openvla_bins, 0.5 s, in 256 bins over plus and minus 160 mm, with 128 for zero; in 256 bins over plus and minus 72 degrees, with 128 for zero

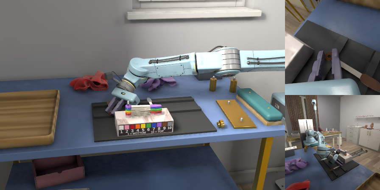R -118 54 1141, -54 77 -35, -77 -27 58, 18. Camera 547, 1 -91 -41

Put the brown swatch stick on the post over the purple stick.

131 121 126 128 128 128 45
